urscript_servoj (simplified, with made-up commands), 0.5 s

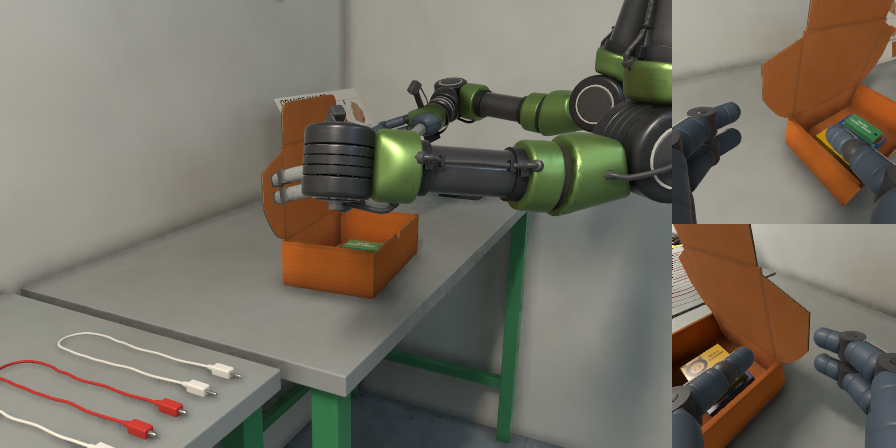R joints 24 7 88 76 -111 12, 568 -192 198, 66 67 -34, 71 -70 0, 47, tips 0 -33 145, 12 32 147, -12 32 146. L joints 31 -2 98 76 -111 12, 521 222 198, 74 -59 -32, -63 -78 -2, 68, tips 0 43 145, 12 -42 147, -12 -42 147. Torso joints 710. Base. Camera 153 983 387, 38 -88 -28, -92 -40 -1
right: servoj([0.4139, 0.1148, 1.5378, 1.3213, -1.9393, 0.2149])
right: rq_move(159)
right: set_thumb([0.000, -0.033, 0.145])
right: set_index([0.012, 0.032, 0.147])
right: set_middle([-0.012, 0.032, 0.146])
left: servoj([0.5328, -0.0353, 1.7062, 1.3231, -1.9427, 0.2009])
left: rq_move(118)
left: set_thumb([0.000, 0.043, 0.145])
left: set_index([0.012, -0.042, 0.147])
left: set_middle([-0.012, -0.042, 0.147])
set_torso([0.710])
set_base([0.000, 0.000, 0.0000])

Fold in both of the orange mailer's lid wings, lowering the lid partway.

right: servoj([0.3158, 0.1993, 1.3666, 1.2985, -1.8225, 0.1524])
right: rq_move(177)
right: set_thumb([0.000, -0.030, 0.145])
right: set_index([0.012, 0.028, 0.147])
right: set_middle([-0.012, 0.029, 0.146])
left: servoj([0.3354, 0.1984, 1.3719, 1.2955, -1.8370, 0.1541])
left: rq_move(173)
left: set_thumb([0.000, 0.030, 0.145])
left: set_index([0.012, -0.029, 0.147])
left: set_middle([-0.012, -0.028, 0.147])
set_base([0.000, 0.000, 0.0002])
